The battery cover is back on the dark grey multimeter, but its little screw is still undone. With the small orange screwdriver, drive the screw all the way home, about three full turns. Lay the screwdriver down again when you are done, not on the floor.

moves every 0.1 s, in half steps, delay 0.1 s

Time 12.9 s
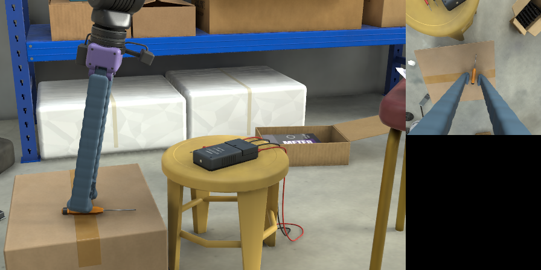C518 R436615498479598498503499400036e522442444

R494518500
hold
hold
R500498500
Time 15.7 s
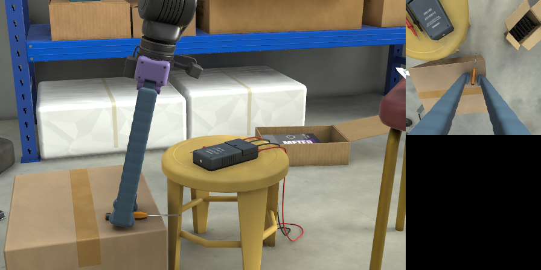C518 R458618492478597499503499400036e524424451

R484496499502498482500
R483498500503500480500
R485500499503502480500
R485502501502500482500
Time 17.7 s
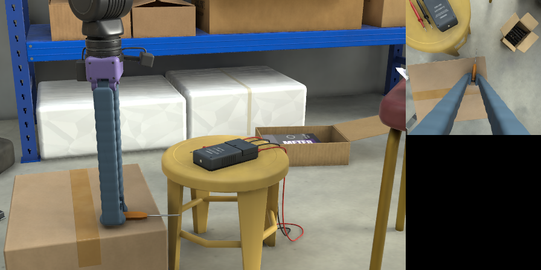C518 R453619492500600500503500400014e519445439

R500454500
R499460502
R503486499
hold
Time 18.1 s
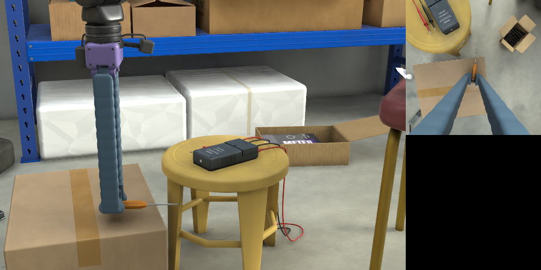C518 R453613492500600500503500400014e517436440

hold
hold
hold
R500494500
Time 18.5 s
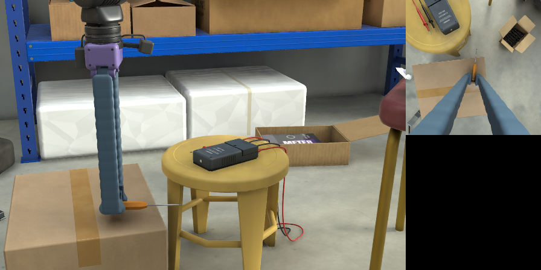C518 R453613492500600500503500400014e517437440

R500492500
hold
hold
hold
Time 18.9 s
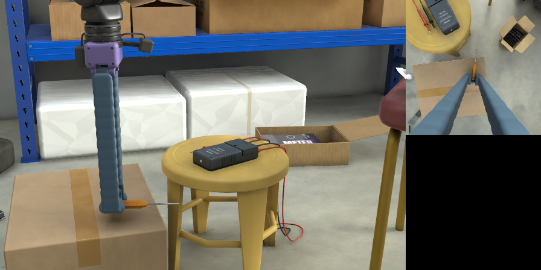C518 R453613492500600500503500400014e517436440

R503460503
R506422508501502503500
R504406512504504506500
R509430511508508509500
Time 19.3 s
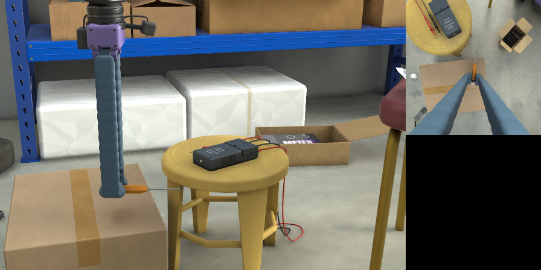C518 R454602493498600502502502400014e516424442

R510446514510512514500
R510452514510512514500
R510452514510512514500
R511452517510512514500
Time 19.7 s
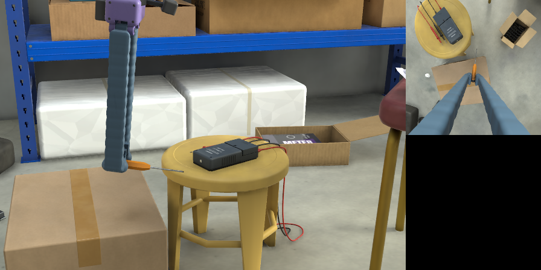C518 R456591496487599511493510401014e517400444

R517446525512516519500
R522440533517520525500
R525438538517520529500
R527438543519522530500
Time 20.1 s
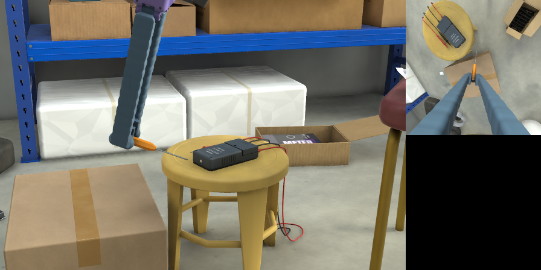C518 R460580502472593525477519404014e521384446

R535442552519524532500
R536446555521522532500
R538450562522524535500
R539454564521524537500
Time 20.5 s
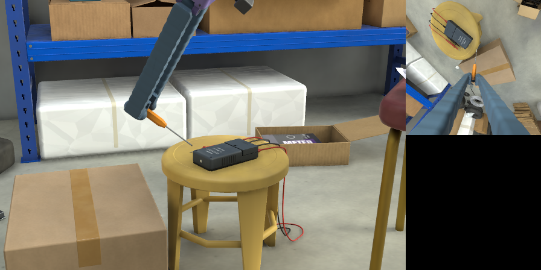C518 R467568514456579544456524413014e527378452

R544460568521524537500
R547466571524522540500
R552472577526522543500
R554480582528524548500
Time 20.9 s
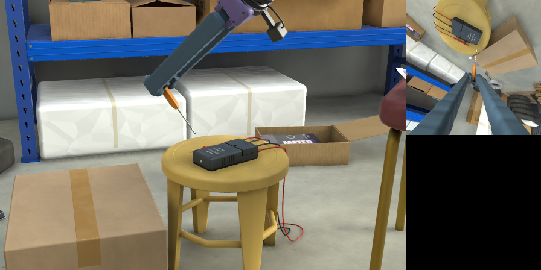C518 R477560529446557562435520426014e533388460

R549492574527520543500
R545508566527516539500
R544512562525516538500
R536524548522512533500
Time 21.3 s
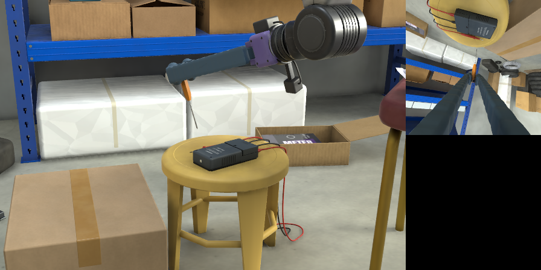C518 R488559545443528577422510439014e543417468

R525536532520508528500
R516544520517506525500
R511542512513504517500
R505534504
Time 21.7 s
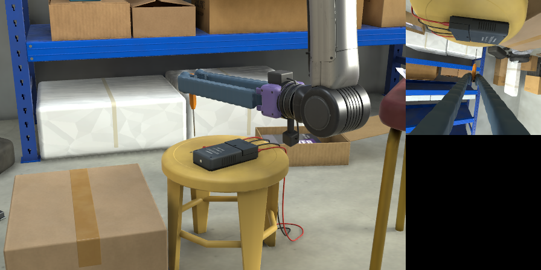C518 R493567551444506582417501444014e550449466

R502526501
R500520500498502499500
R500514500
hold
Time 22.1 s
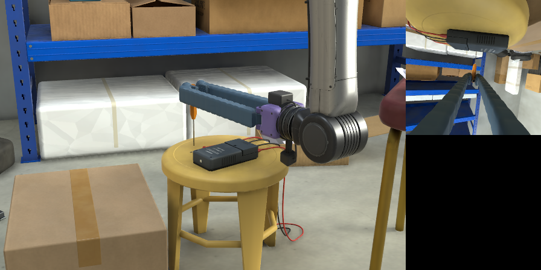C518 R493572552444503583417500444014e552460463

R503504499
hold
hold
R504506495
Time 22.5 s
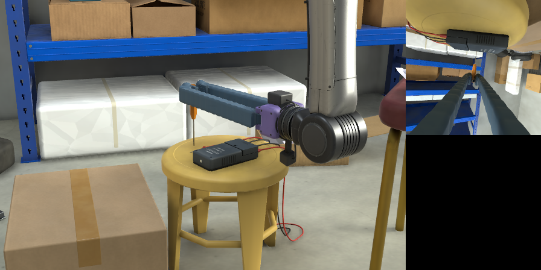C518 R493572552444503583417500444014e552460463

R508508488495500496500
R512510485490500492500
R512510483484500490500
R512512483477500486500
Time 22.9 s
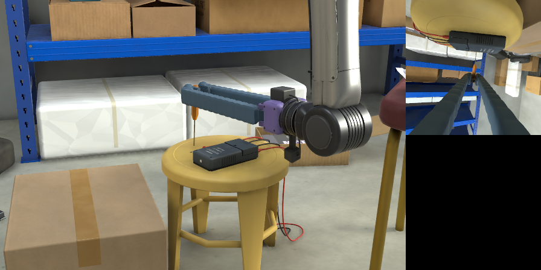C518 R495573549445509583417500444014e551457464

R512512485471500480500
R510512489468500476500
R507510492466500476500
R504508493464500475500
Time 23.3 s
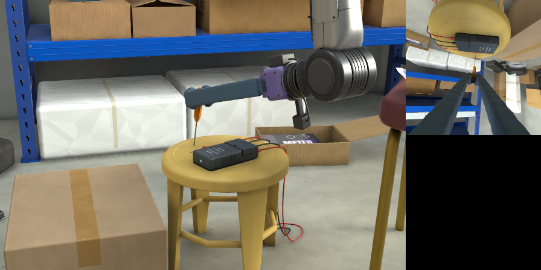C518 R496574547448533578417500444014e548434469

R503508497462500474500
R503506499464500475500
R500504500464500477500
R500504500465500478500
